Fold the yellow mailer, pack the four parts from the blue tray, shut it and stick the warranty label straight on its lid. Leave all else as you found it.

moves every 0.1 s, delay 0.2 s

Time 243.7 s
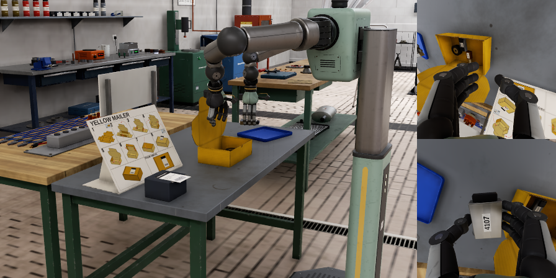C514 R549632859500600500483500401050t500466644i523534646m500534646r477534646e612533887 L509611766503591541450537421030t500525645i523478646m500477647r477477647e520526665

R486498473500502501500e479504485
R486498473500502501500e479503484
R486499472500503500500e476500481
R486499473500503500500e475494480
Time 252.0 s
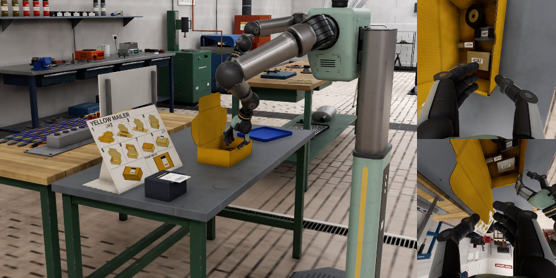C514 R514586828457582462576511436024t500478645i523520647m500520646r477520647e612514888 L530642788476587542580542457030t500525645i523478646m500477647r477477647e519556687

R482502503500487507500
hold
R500500499500499501500
hold
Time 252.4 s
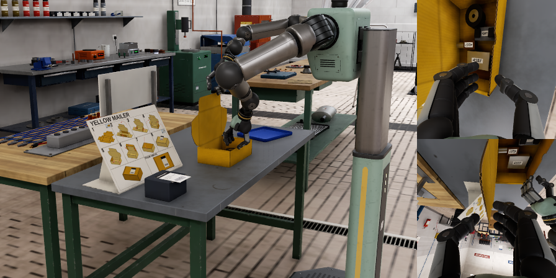C514 R504587830457577453586519453024t500478645i523520647m500520646r477520647e608517885 L530642788476587542580542457030t500525645i523478646m500477647r477477647e519556687

hold
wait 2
R501500499
hold
hold
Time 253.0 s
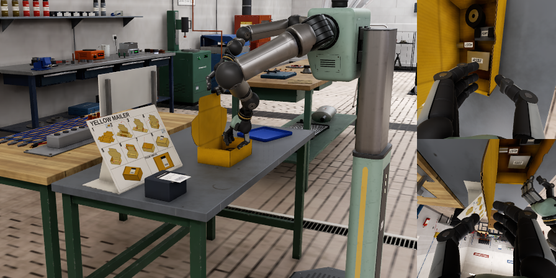C514 R505588830457577453586520454024t500478645i523520647m500520646r477520647e607517885 L530642788476587542580542457030t500525645i523478646m500477647r477477647e519556687

hold
R499505495500500499500 L500510499t500499500m500501500r500501500
R496512490t500501500i500499500r500499500 L499521499t500498500i500501500m500502500r500502500
R494516488499500499500 L499526499t500495500i500504500m500505500r500505500
